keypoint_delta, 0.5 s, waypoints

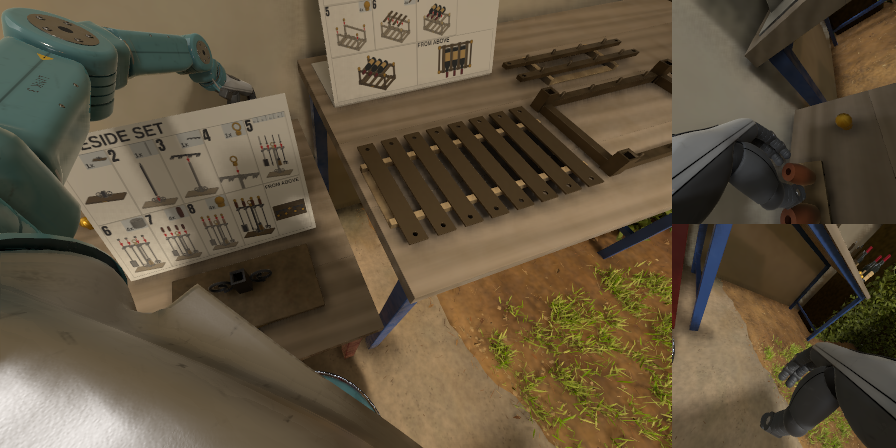R 335 683 -322, 0 100 0, 55 0 84, 50, tips 15 14 125, 21 80 125, 4 79 125. L -256 505 648, -12 99 -8, -49 -13 -86, 41, tips 15 -19 125, 21 -75 126, 4 -75 125. Base. Head 33 59. Camera 1203, 0 85 52, 100 0 0

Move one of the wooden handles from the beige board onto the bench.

R500499500497501496501500504t500500500i500500500m500499500 L501521500501500504497498496t500500500i500500500m500500500 B500500500
